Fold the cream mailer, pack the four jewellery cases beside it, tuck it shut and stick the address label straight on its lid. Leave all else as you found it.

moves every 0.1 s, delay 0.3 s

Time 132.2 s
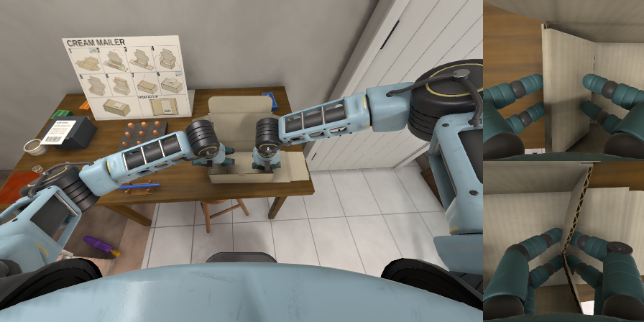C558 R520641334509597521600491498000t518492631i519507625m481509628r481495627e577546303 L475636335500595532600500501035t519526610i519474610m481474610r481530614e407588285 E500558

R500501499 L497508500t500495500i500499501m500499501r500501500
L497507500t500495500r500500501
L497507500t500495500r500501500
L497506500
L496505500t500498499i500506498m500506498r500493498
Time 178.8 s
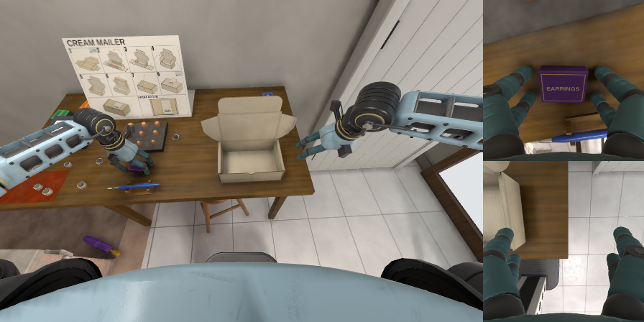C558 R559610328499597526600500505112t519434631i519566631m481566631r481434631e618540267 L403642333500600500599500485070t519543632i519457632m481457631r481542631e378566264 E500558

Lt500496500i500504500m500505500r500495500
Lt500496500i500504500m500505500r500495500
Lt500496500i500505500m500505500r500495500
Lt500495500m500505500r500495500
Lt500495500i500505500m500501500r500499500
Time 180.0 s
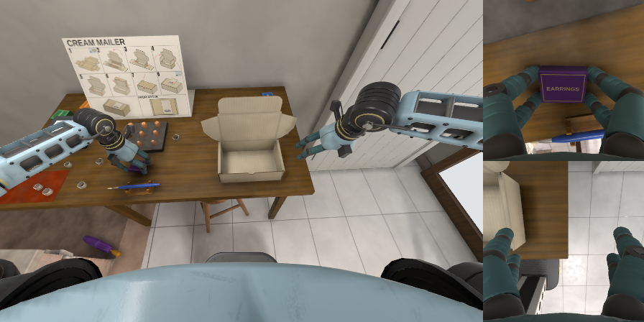C558 R559610328499597526600500505112t519434631i519566631m481566631r481434631e618540267 L403642333500600500599500485050t519532631i519467631m481467631r481532631e378566264 E500558

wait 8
L501490499
L501475499
L505458499500502500500
L512445498500505500500
L528447498500512500500e500486507
L547459496500521500500e505495514
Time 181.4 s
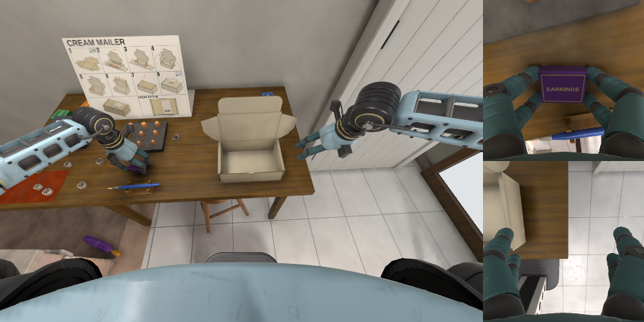C558 R559610328499597526600500505112t519434631i519566631m481566631r481434631e618540267 L404638333500600500599500485048t519532631i519467631m481467631r481532631e377565263 E500558

L563474496499528500500e511501524
L573485495499532500500e517508531
L577490495499534500500e522513535
L578492494500534500500e527513538
L579493494500535499500
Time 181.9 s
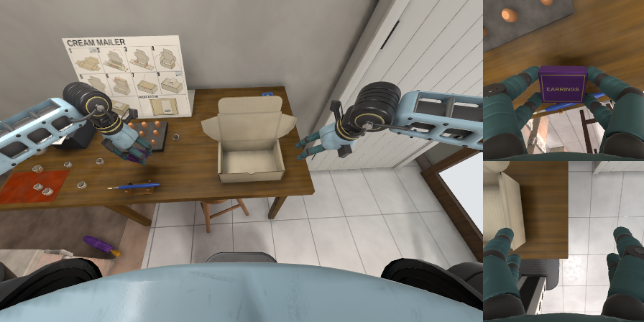C558 R559610328499597526600500505112t519434631i519566631m481566631r481434631e618540268 L421622332500600500591500459048t519532631i519467631m481467631r481532631e379563268 E500558

L579493494500534499500
L579492494500535499500
L578492494500535500500
L578492494500535500500
L578493494500534499500
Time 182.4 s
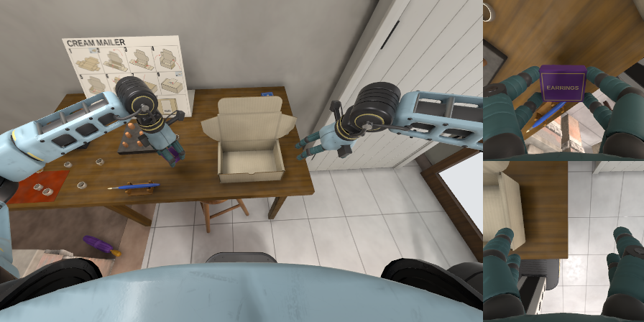C558 R558611328499597526600500505112t519434631i519566631m481566631r481434631e618540267 L451619330500600500564500423048t519532631i519467631m481467631r481532631e391568283 E500558

L578494495500534499500
R500499499 L576496496500535499500
L563498497501530499500
L541499498501520499500
hold
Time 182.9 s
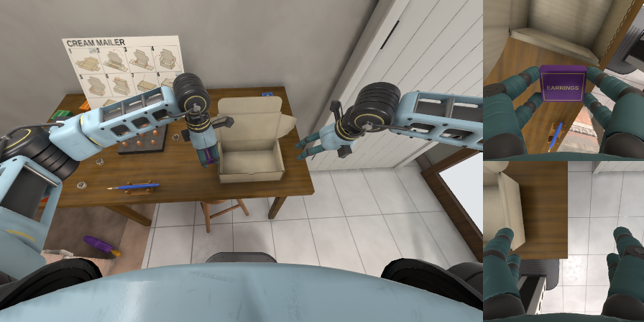C558 R558611328499597526600500505112t519434631i519566631m481566631r481434631e618540267 L478617329499600499527500404048t519532631i519467631m481467631r481532631e412569297 E500558

hold
L501500499
hold
hold
L499514511
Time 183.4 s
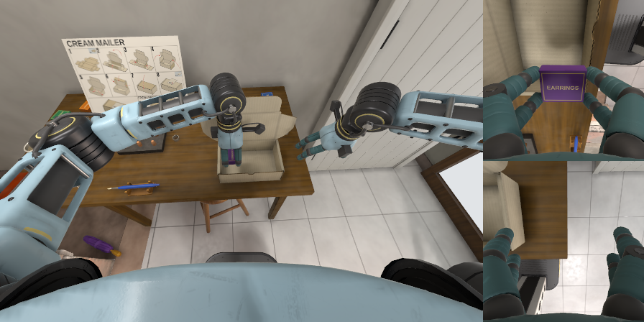C558 R558611328499597526600500505112t519434631i519566631m481566631r481434631e617540267 L491617328500600500505500400048t519532631i519467631m481467631r481532631e420569301 E500558

L498527521
L497539522
L497544515
L498545506
L498544501
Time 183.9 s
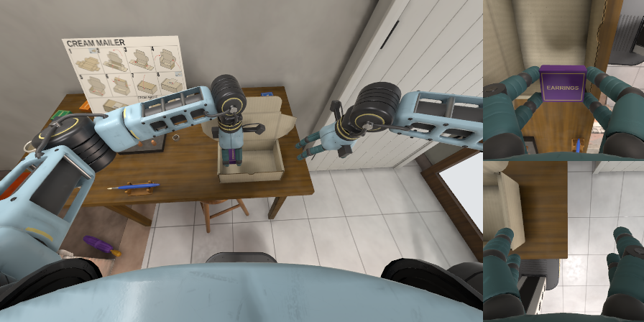C558 R558611328499597526600500505112t519434631i519566631m481566631r481434631e618540267 L491623333500600500505500400048t519532631i519467631m481467631r481532631e422570301 E500558

L499537499
L499528499
L499518499
hold
hold
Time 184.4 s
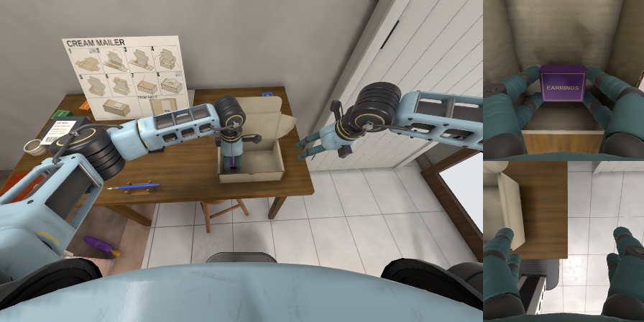C558 R558611328499597526600500505112t519434631i519566631m481566631r481434631e618540267 L491638335500600500505500400048t519532631i519467631m481467631r481532631e424576299 E500558

hold
hold
R517505517497505500500t500506500i500494500m500494500r500507500 Lt500491499i500515497m500516497r500484497
R535510534493509500500t500512500i500488500m500488500r500513500 Lt500497499i500505499m500505499r500495499
R551515548490513501500t500511500m500488500r500512500 Lt500501500i500499500m500499500r500501500
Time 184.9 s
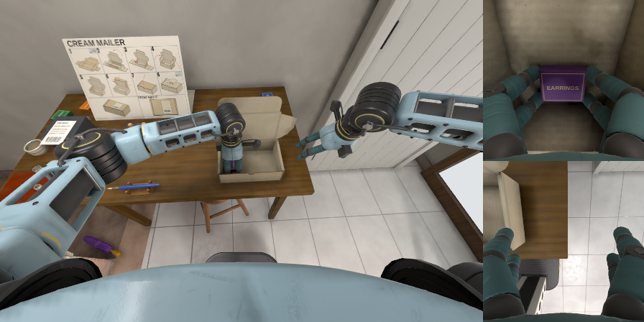C558 R558611328499597526600500505112t519434631i519566631m481566631r481434631e618540267 L491641335500600500505500400048t519531631i519467631m481467631r481532631e424577299 E500558

R557517554489514501500t500511500i500489500m500489500r500512500e486499523 L499498499t500503500i500497500m500497500r500503500
R560517556489515501500t500510500i500489500m500490500r500510500 L499483499t500505500i500496500m500495500r500505500
R560516557489516501500t500506500i500491501m500491501r500509501 L499465499t500507500i500494500m500494500r500507500
R560516557489516501500i500498500m500497500r500503500 L499450498i500496500m500496500
R557515554490515501500t500503500i500496500m500496500r500505500 L499443494t500503500m500498500r500503500
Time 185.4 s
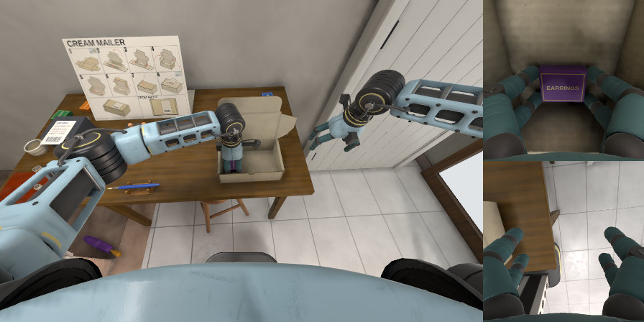C558 R573615341500599515600501492088t519448631i519553631m481552631r481448631e614540273 L491641335500600500505500400054t519534631i519464631m481464631r481534631e423577299 E500558

R542511539493511500500t500513500i500482499m500482499r500519499 L496445479
Rt500504500i500495500m500495500r500505500 L491451463
Rt500497499i500503499m500503499r500496499 L473464455
L454476454
Rt500496500 L438487457e441498470
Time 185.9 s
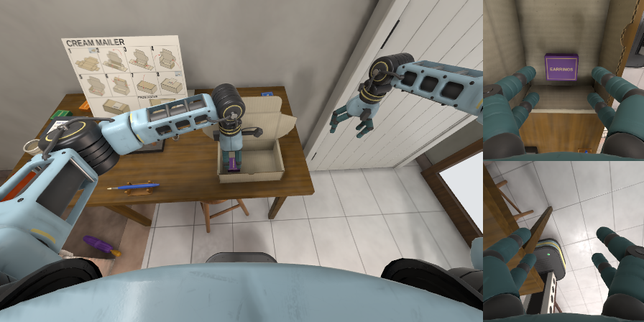C558 R595622361499600499596500472060t519461632i519538632m481537632r481464631e602545287 L490621330500600501505501400064t519540631i519460631m481460631r481540631e419569300 E500558

R499499500r500496500 L434493463
Ri500501500 L449497473
hold
hold
hold
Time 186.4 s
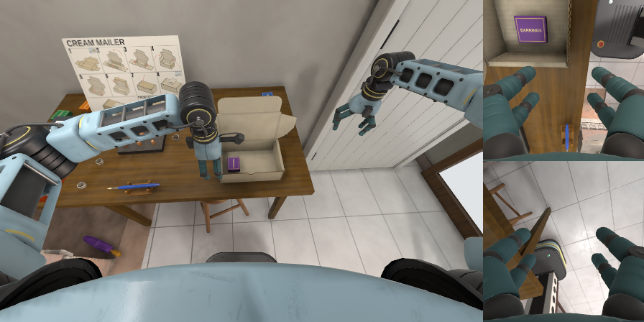C558 R596622362500600500596500472075t519454631i519546631m481545631r481455631e602546288 L473614316501600501505501400064t519540631i519460631m481460631r481540631e399568290 E500558

L498500498
hold
hold
hold
hold
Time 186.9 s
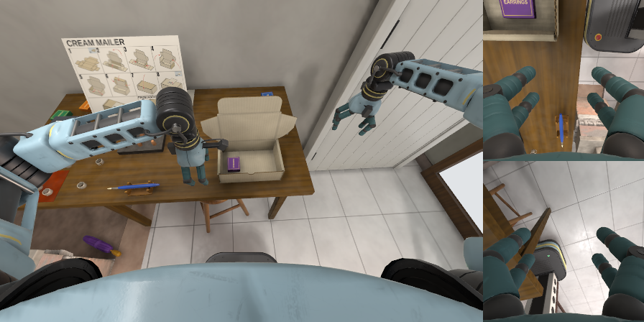C558 R596622362500600500596500472076t519454631i519546631m481546631r481454631e602546288 L468614314500600500505500400064t519540631i519460631m481460631r481540631e396567288 E500558

hold
L499500500
hold
hold
L499500499
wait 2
B502499504
B506497514
R499499499 B513494530
B520491546
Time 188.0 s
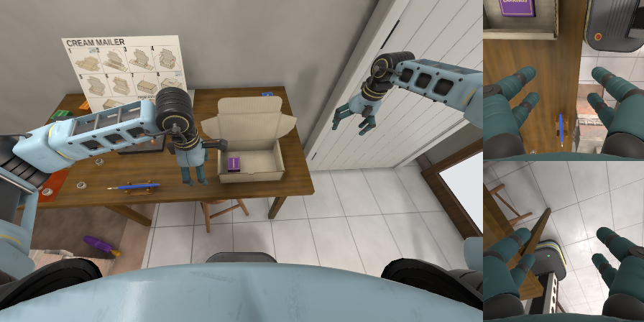C558 R596622362500600500596500472076t519454631i519546631m481546631r481454631e602546289 L467614314500600500505500400064t519540631i519460631m481460631r481540631e396567288 E500558

B527488558
B531487567
B533487572
B532487573
R498497498500500500500 B531487570
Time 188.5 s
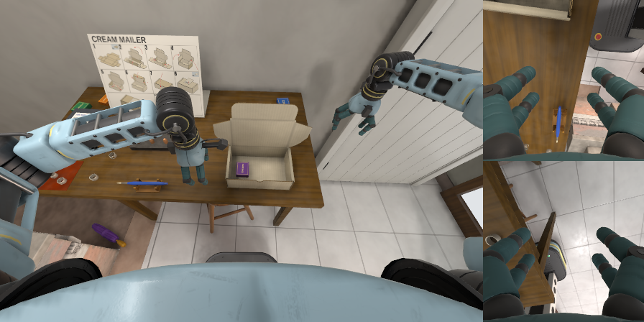C558 R596622363500600500596500472076t519454631i519546631m481546631r481454631e601546293 L467614314500600500505500400064t519540631i519460631m481460631r481540631e395567287 E500558

B528488563
B523490552
B517492539
B510495523
hold
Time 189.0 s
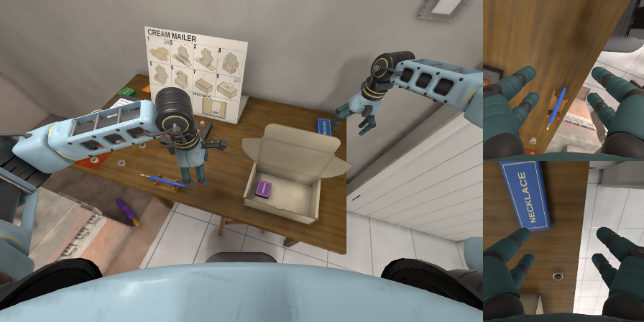C558 R596622362500600500596500472076t519454631i519546631m481546631r481454631e602545288 L467614313500600500505500400064t519540631i519460631m481460631r481540631e395567287 E500558

hold
hold
hold
hold
hold
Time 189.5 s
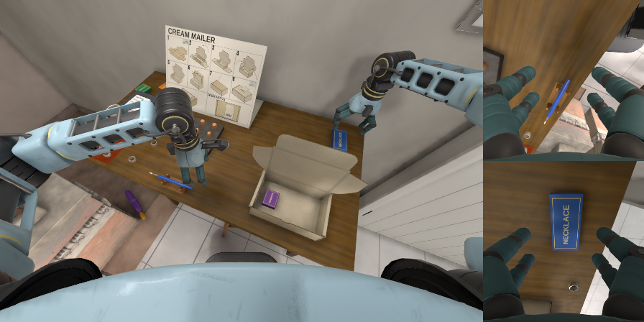C558 R596621362500600500596500472076t519454631i519546631m481546631r481454631e602545288 L467614313500600500505500400064t519540631i519460631m481460631r481540631e396567288 E500558

hold
hold
R501516498
R503534498500501500500
R503547498
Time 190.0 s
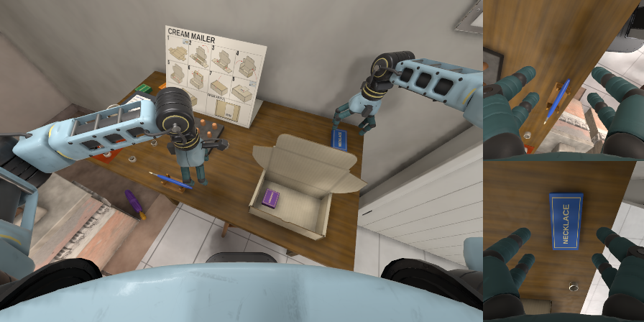C558 R596622362500600500596500472076t519454631i519546631m481546631r481454631e602545288 L467614314500600500505500400064t519540631i519460631m481460631r481540631e396567288 E500558

R502548498
R501541498
R500532498
R500520498
hold
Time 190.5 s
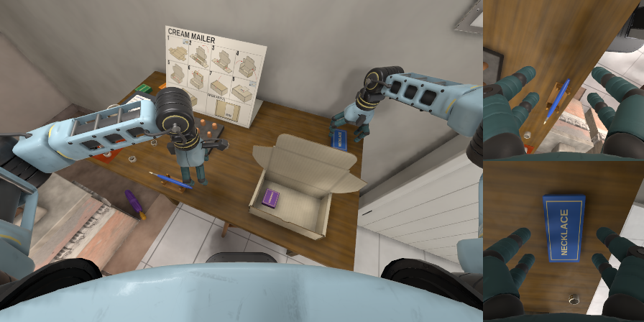C558 R597635362500600499596500471076t519454631i519546631m481546631r481454631e599553291 L467614314500600500505500400064t519540631i519460631m481460631r481540631e396567288 E500558

hold
hold
hold
Rt500504500i500495500m500494500r500505500
hold
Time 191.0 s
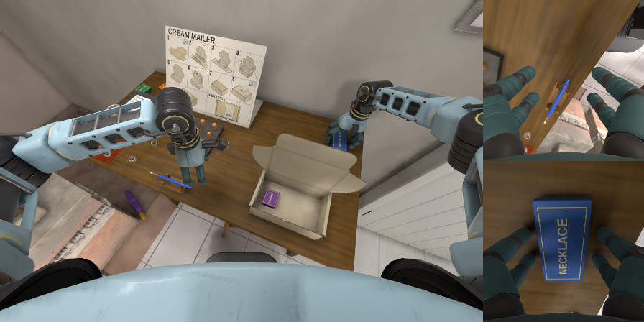C558 R597642362500600500596500471076t519454631i519546631m481546631r481454631e598556291 L467614314500600500505500400064t519540631i519460631m481460631r481540631e396567288 E500558

Rt500504500i500495500r500505500
Rt500504500i500495500m500495500r500505500
Rt500504500i500495500m500495500r500505500
R499499499t500505500i500495500m500495500r500505500
Rt500505500i500495500m500495500r500505500
Rt500505500i500495500m500495500r500505500
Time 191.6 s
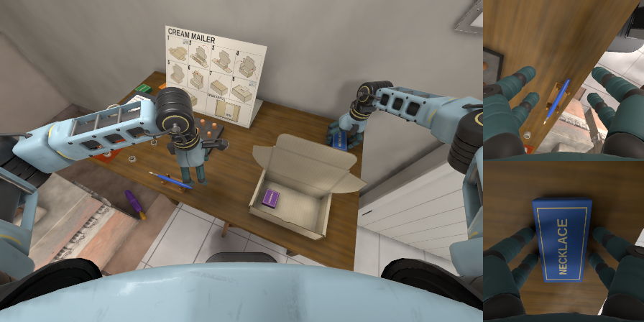C558 R597642362500600500596500471063t519460631i519539631m481538631r481460631e598556291 L467614314500600500505500400064t519540631i519460631m481460631r481540631e396567288 E500558

Rt500505500i500495500m500495500r500505500
Rt500505500i500495500m500499500r500505500
Rt500501500i500498500m500498500r500502500
Rt500505499i500491499m500490499r500509499
Rt500510498i500483497m500482497r500516497
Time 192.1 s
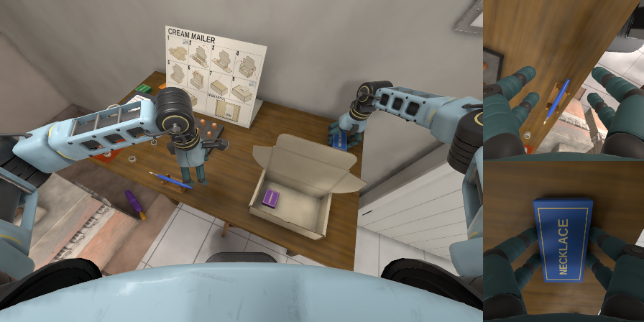C558 R597642362500600500596500471052t519466631i519534631m481534631r481466631e598556291 L467614314500600500505500400064t519540631i519460631m481460631r481540631e396567288 E500558

Rt500514497i500478495m500478495r500521495
hold
Ri500480495
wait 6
R500497499
R500487499
R500474498
R503458494
R508449488
R517450477
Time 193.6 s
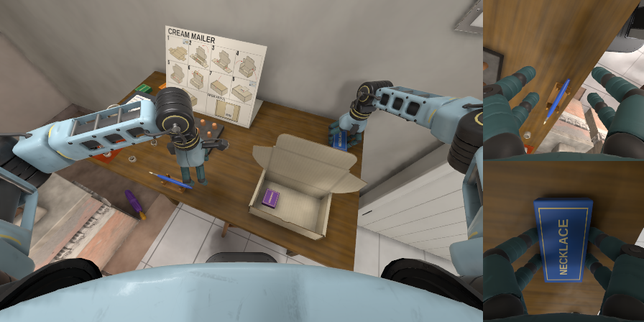C558 R597639362500600500596500471048t519468631i519532631m481532631r481467631e599554291 L467614314500600500505500400064t519540631i519460631m481460631r481540631e396567288 E500558

R526456467
R533463459
R535469457e532486457
R526479466
R515488479
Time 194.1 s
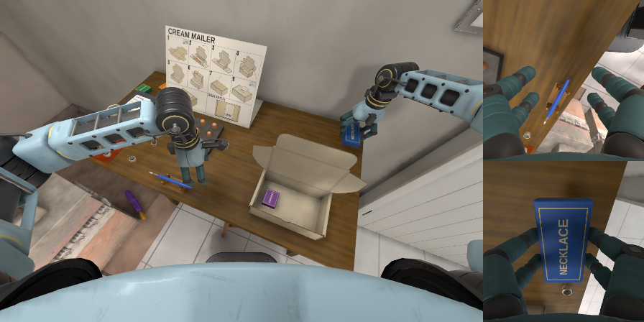C558 R602623356500600500596500471048t519468631i519532631m481532631r481467631e610545280 L467614314500600500505500400064t519540631i519460631m481460631r481540631e396567288 E500558

hold
hold
hold
hold
hold
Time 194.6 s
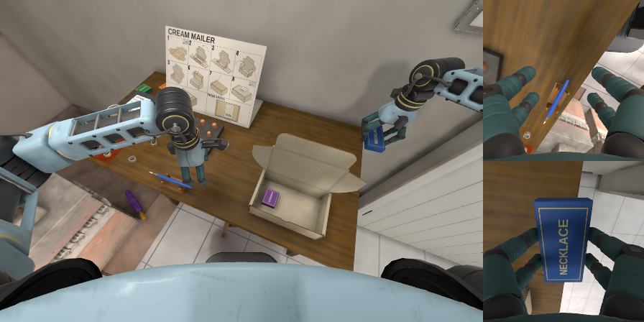C558 R610617346500600500596500471048t519468631i519532631m481532631r481467631e616543272 L467614314500600500505500400064t519540631i519460631m481460631r481540631e396567288 E500558

B500505494
B499512484
R498498499 B498522472
B498531462
B499540452
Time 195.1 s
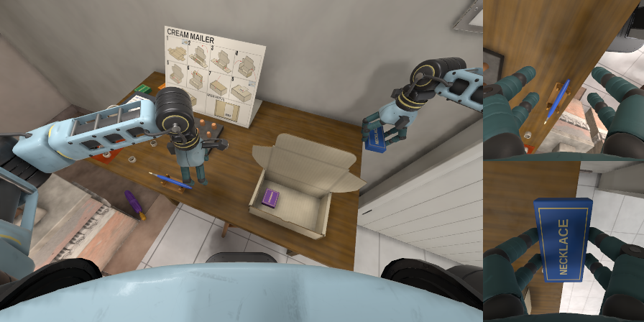C558 R610617346500600500596500471048t519468631i519532631m481532631r481467631e615543271 L467614314500600500505500400064t519540631i519460631m481460631r481540631e394567288 E500558

B499546443
B499552435
B499557428
B499562423
B499564420
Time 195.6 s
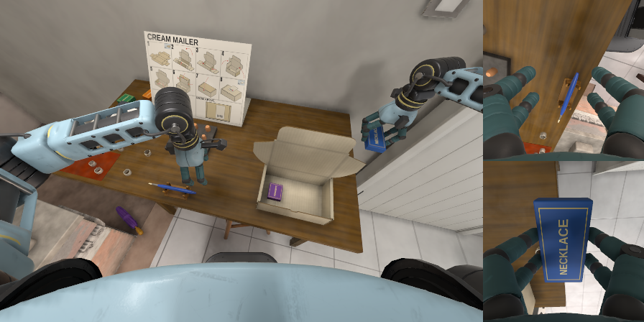C558 R610617346500600500596500471048t519468631i519532631m481532631r481467631e615543272 L467614314500600500505500400064t519540631i519460631m481460631r481540631e395567288 E500558

B499566418
B500565418
B500564420
B499561424
B499557429
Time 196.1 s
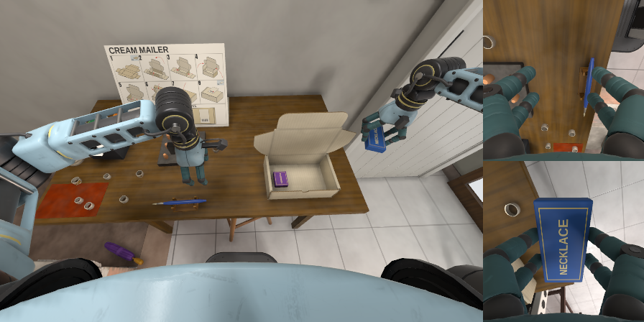C558 R610617346500600500596500471048t519468631i519532631m481532631r481467631e616543272 L467614314500600500505500400064t519540631i519460631m481460631r481540631e396567288 E500558

B499551436
B499545443
B498538452
B498530463
B499521474
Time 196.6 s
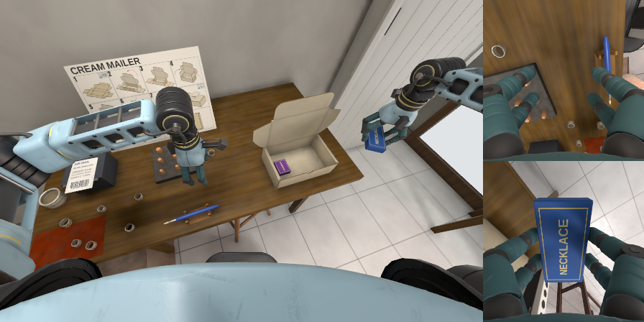C558 R611616346500600500596500471048t519468631i519532631m481532631r481467631e616543272 L468614314500600500505500400064t519540631i519460631m481460631r481540631e396567288 E500558

B500512485
hold
hold
hold
hold
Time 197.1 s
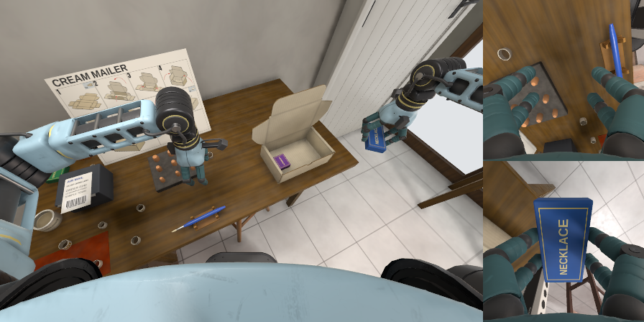C558 R611616346500600500596500471048t519468631i519532631m481532631r481467631e616543272 L468614314500600500505500400064t519540631i519460631m481460631r481540631e396567288 E500558

hold
hold
hold
hold
R474499496500512500500
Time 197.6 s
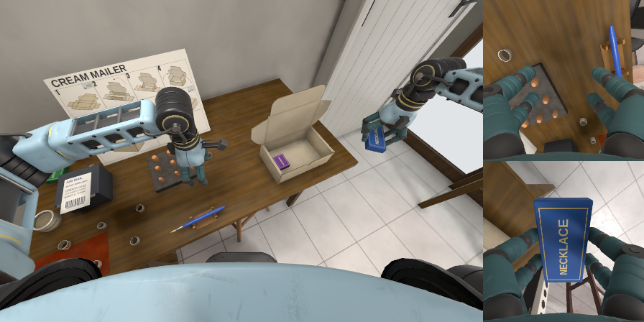C558 R611617346500600500596500471048t519468631i519532631m481532631r481467631e616543271 L467614314500600500505500400064t519540631i519460631m481460631r481540631e396567288 E500558

R449499493500524500500
R427498491500533500500
R418498490500537500500
R415498490500539500500e484490521
R414499489500540500500e480489525
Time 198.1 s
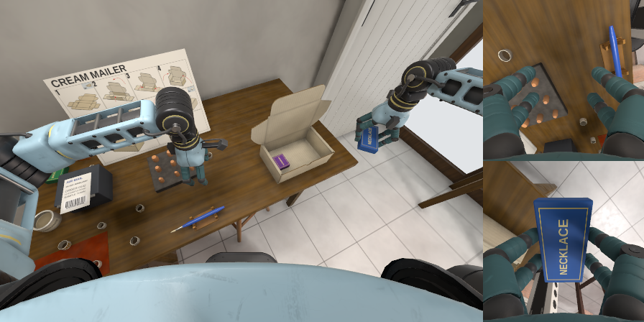C558 R599617345500600500589500454048t519468631i519532631m481532631r481467631e615542272 L467614314500600500505500400064t519540631i519460631m481460631r481540631e395567288 E500558

R414499489500540501500e475488529
R418500489500538501500
R439499492500528501500
R464499494500517501500
hold
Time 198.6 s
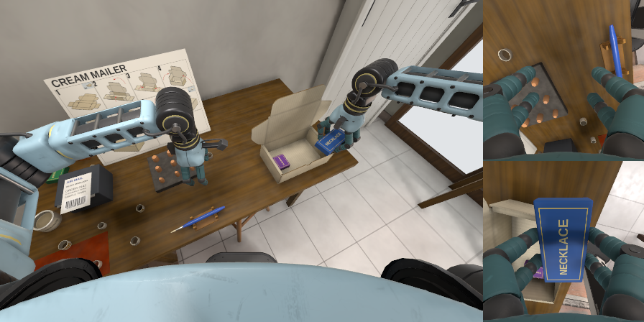C558 R567617342501600500554500416048t519468631i519532631m481532631r481467631e608538281 L467614314500600500505500400064t519540631i519460631m481460631r481540631e396567288 E500558

hold
hold
hold
R495513510
R491527519
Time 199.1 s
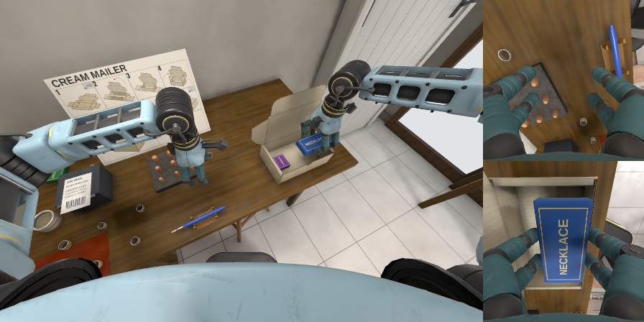C558 R558617340500600500541500409048t519468631i519532631m481532631r481467631e605537284 L467614314500600500505500400064t519540631i519460631m481460631r481540631e396567288 E500558

R490540519
R493544513
R496545506
R499543501
R500537499
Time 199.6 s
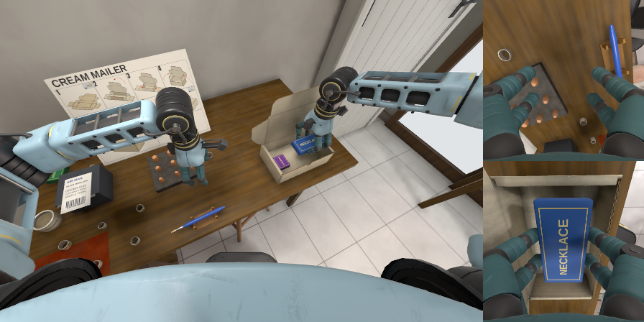C558 R556626346500600499541499409048t519468631i519532631m481532631r481467631e600542290 L467614314500600500505500400064t519540631i519460631m481460631r481540631e396567288 E500558

R500529498
R500518498
hold
R500503499
hold
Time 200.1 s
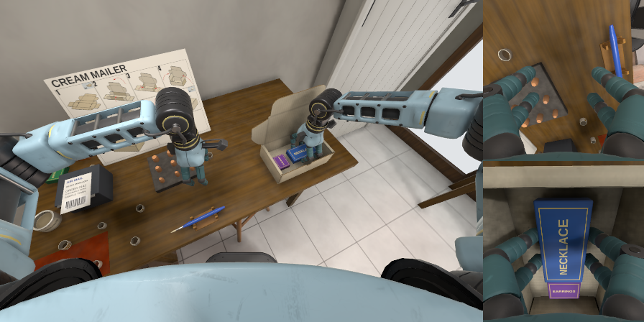C558 R556640346500600500541500409048t519468631i519532631m481532631r481467631e597548292 L467614314500600500505500400064t519540631i519460631m481460631r481540631e396567288 E500558

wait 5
R500499500
hold
hold
hold
R500500499t500509499i500485497m500484497r500515498 L476497500501489500500t500506500i500494500m500494500r500506500
Rt500503499i500495499m500495499r500505499 L452495501501478499500t500508500i500492500m500492500r500508500
Rt500499500i500501500m500501500r500499500 L431493501502469499500r500508500
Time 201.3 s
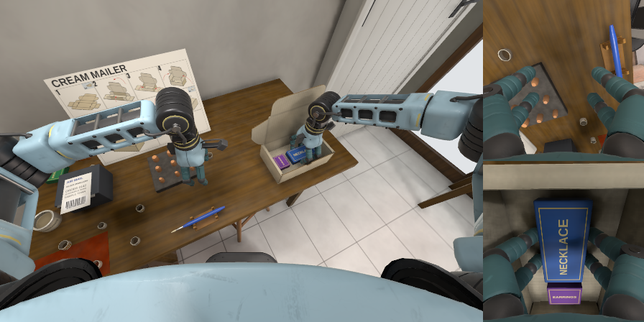C558 R556641346500600500541500409048t519468631i519532631m481532631r481467631e597549293 L467614314500600500505500400064t519540631i519460631m481460631r481540631e396567288 E500558

R499497499t500497500i500503500m500503500r500497500 L423492501502465498500
R500482499t500495500i500505500m500505500r500495500e501490499 L420491502502464499500
R500466498t500493500i500507500m500507500r500493500 L420491502502464499500r500501500
R501452498t500495500i500505500r500495500 L420492502502465499500
R502446496500499500500t500498500m500503500r500498500 L420493501502465499500
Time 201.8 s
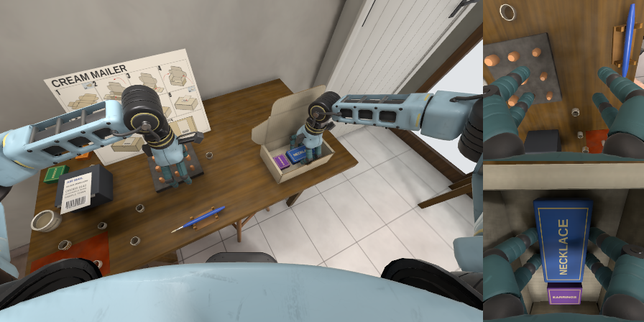C558 R556641346500600500541500409054t519465631i519535631m481535631r481465631e597548293 L448613315502600502536502407079t519548631i519453631m481453631r481548631e381562271 E500558

R510446485500497499500 L420495502502466500500
R520451475501492499500 L420496502501467500500
R533462479503478498500 L420497502501468500500
R543473491506463498500 L420498502502469500500
R549483506508452497500e524498471 L421499502502470500500
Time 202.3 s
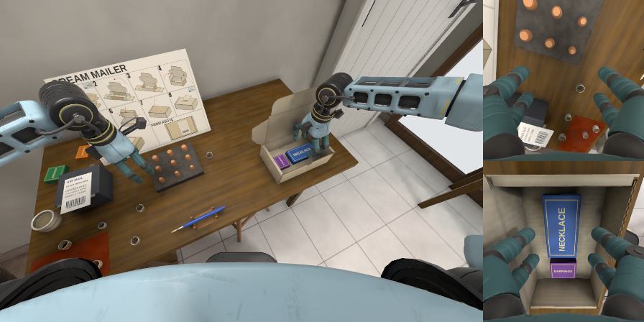C558 R558623345500600501543500410064t519460631i519540631m481540631r481460631e603539287 L417610316502600505574502433079t519548631i519452631m481452631r481548631e372552249 E500558

R551489515509447496500 L420501503502470500500
R551492519509445496500 L420501503502471500500
R551494520510444496500 L419501503502471500500
R552494521510443496500 L420502503502471500500
R552494521510443496500 L421505504502472500500
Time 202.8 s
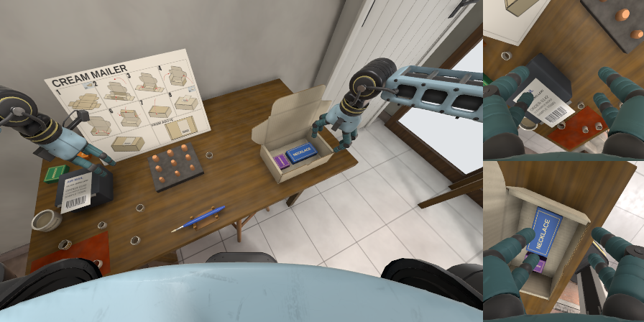C558 R574614344500600510582505443064t519460631i519540631m481540631r481460631e613539275 L386610318501600507595501469079t519548631i519452631m481452631r481548631e370547239 E500558

R552493522511443496500 L423511507501474500500
R549494521510446496500 L424518510501477500500
R537496515508460496500 L426525513501480500500
R522497508505476497500 L431528513501483500500
L451523509501488501500
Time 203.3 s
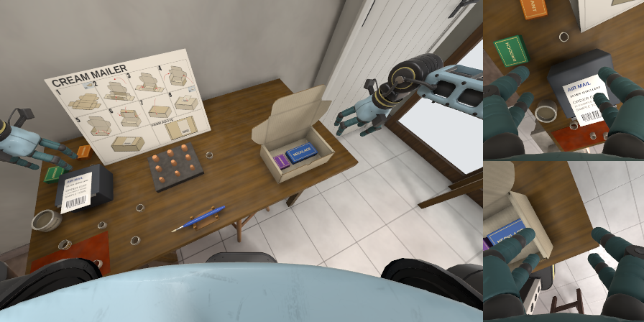C558 R593611353493598520599504514064t519460631i519540631m481540631r481460631e618543269 L355612320499600509600500505079t519548631i519452631m481452631r481548631e371549242 E500558

L472514505
hold
hold
hold
hold
